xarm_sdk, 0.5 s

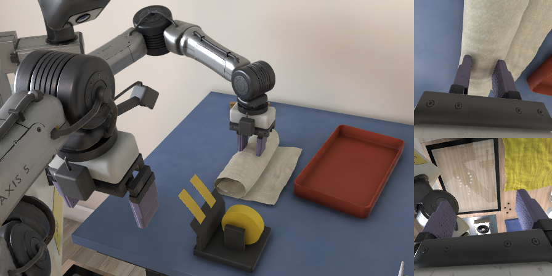R 203 -284 302, 12 17 -98, 80 -60 0, 94. L 531 136 62, 0 0 -100, 78 -62 0, 34. Base. Camera 226 -755 669, 18 83 -53, 97 -23 -3
right.set_servo_cartesian([202.9, -284.0, 302.3, -179.8, -11.8, 53.1])
right.set_gripper_position(850)
left.set_servo_cartesian([530.7, 135.9, 62.3, 179.9, -0.1, 51.4])
left.set_gripper_position(308)
base.move(0.0, 0.0, 0.0)

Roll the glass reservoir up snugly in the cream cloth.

right.set_servo_cartesian([203.3, -284.3, 302.0, -179.8, -11.8, 53.1])
left.set_servo_cartesian([476.0, 179.0, 62.5, 179.9, 0.0, 51.4])
base.move(-0.1, 0.0, 0.0)
